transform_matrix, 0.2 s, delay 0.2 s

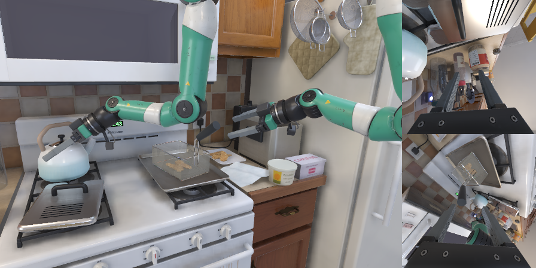R 115 114 268, 18 90 -39, -85 -6 -53, 65. L -154 607 183, -54 63 -56, -79 -60 8, 46. Base. Camera -652 -79 446, 90 36 -25, 38 -93 2
right matrix: 0.501 -0.846 0.184 0.115 -0.431 -0.060 0.900 0.114 -0.751 -0.530 -0.394 0.268; gripper: 0.065
left matrix: 0.284 -0.794 -0.537 -0.154 -0.491 -0.602 0.630 0.607 -0.824 0.085 -0.561 0.183; gripper: 0.046
base: 0.000 0.000 0.000

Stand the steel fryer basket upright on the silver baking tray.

right matrix: 0.506 -0.845 0.174 0.111 -0.420 -0.065 0.905 0.106 -0.753 -0.531 -0.387 0.271
left matrix: 0.284 -0.795 -0.536 -0.154 -0.491 -0.601 0.631 0.607 -0.824 0.084 -0.561 0.183
